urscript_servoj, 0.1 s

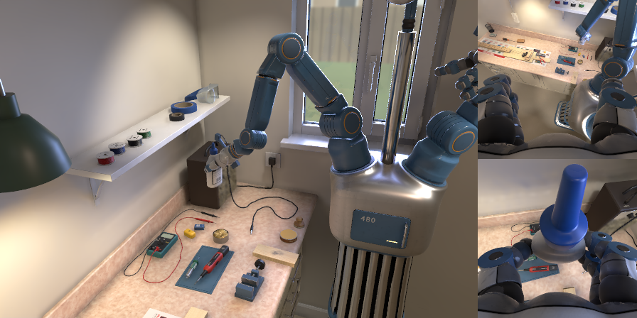R joints 37 16 -15 131 67 -49 64, 198 -598 411, -18 -75 -63, -97 23 0, 58, tips 0 -40 116, 16 41 117, -15 40 117. L joints -54 -29 -29 111 14 68 39, 284 110 788, 19 -82 -55, -96 -28 9, 115, tips 0 72 116, 15 -71 117, -15 -71 117. Torso joints 529. Camera 1314 -53 1001, -84 -34 -42, -36 93 -3
servoj([0.6437, 0.2728, -0.2593, 2.2906, 1.1671, -0.8540, 1.1213]) # right
rq_move(126) # right
set_thumb([0.000, -0.040, 0.116]) # right
set_index([0.016, 0.041, 0.117]) # right
set_middle([-0.015, 0.040, 0.117]) # right
servoj([-0.9442, -0.4979, -0.5142, 1.9437, 0.2488, 1.1885, 0.6761]) # left
rq_move(0) # left
set_thumb([0.000, 0.072, 0.116]) # left
set_index([0.015, -0.071, 0.117]) # left
set_middle([-0.015, -0.071, 0.117]) # left
set_torso([0.529])

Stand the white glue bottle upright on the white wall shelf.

servoj([0.6094, 0.1628, -0.2644, 2.2167, 1.3332, -0.8402, 0.8817]) # right
rq_move(159) # right
set_thumb([0.000, -0.029, 0.113]) # right
set_index([0.015, 0.031, 0.115]) # right
set_middle([-0.014, 0.031, 0.116]) # right
